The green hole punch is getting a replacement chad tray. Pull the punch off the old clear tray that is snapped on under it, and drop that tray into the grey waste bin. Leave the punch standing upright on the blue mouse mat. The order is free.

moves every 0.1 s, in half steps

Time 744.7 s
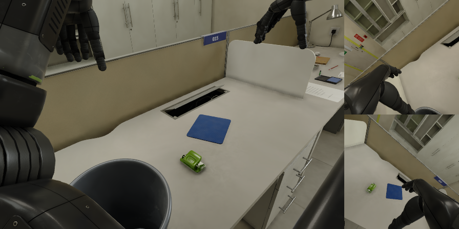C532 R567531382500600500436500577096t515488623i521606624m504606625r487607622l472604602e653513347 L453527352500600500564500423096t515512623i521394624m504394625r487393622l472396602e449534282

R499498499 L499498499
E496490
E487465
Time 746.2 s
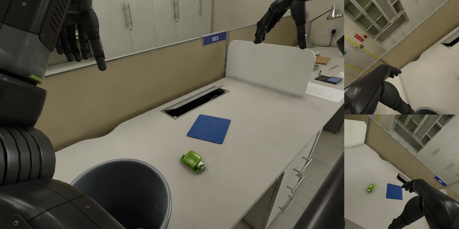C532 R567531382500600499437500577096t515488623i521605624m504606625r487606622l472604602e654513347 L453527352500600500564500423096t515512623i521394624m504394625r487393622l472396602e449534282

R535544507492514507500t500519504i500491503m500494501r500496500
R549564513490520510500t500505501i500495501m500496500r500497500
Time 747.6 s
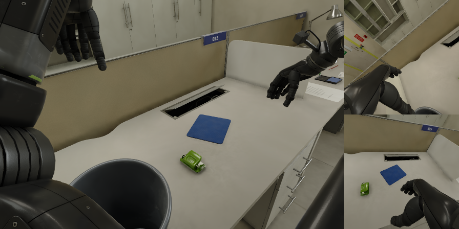C532 R581581392465591480494519598077t515502625i521593625m504594626r488595622l473595606e672550351 L454527352500600500564500423096t515512623i521394624m504394625r487393622l472396602e449534282

R428582517507498488500
R415572515513484480500
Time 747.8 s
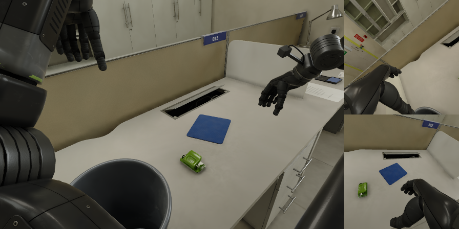C532 R575589394468593481495518598080t515499624i521594625m504594626r488595622l473595606e668554360 L454527352500600500564500423096t515512623i521394624m504394625r487393622l472396602e449534282

R408564514516476477500
R402558512517474478500e367638619
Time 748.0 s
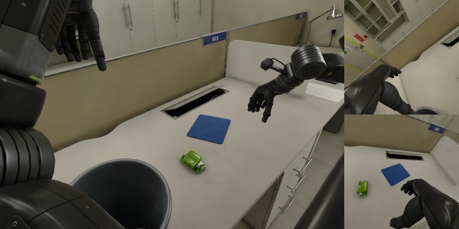C532 R567596396476596483489514598080t515499624i521594625m504594626r488595622l473595606e657568374 L453527352500600500564500423096t515512623i521394624m504394625r487393622l472396602e449534282

R399552510518472476500e359610593
R394546506520472475500e357582573
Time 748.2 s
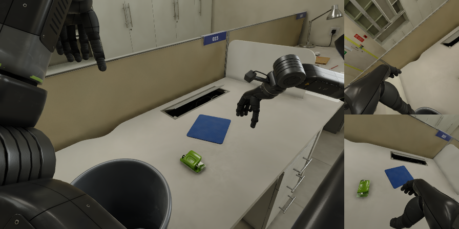C532 R558601397484598487481510598080t515499624i521594625m504594626r488595622l473595606e644579383 L453527352500600500564500423096t515512623i521394624m504394625r487393622l472396602e449535282

R392546505518472476500
R391546504518472476500
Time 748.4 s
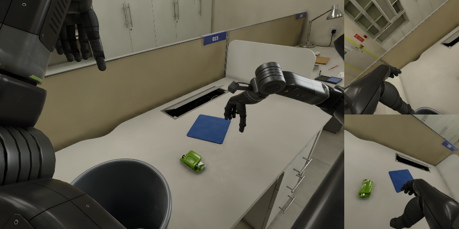C532 R548606398493599491472506596080t515499624i521594625m504594626r488595622l473595606e630586389 L453527352500600500564500423096t515512623i521394624m504394625r487393622l472396602e449534282

R394546503518472476500e383518530
R396546503518472476500e393498526
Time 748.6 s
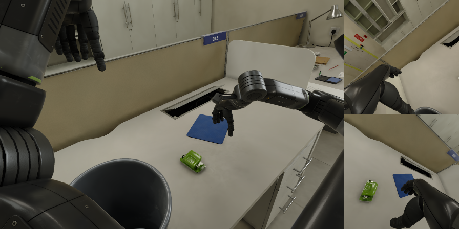C532 R537611399502600497464504593080t515499624i521594625m504594626r488595622l473595606e618589392 L453527352500600500564500423096t515512623i521394624m504394625r487393622l472396602e449534282

R404548503520472478500e402490518
R410550501518470476500e410488511
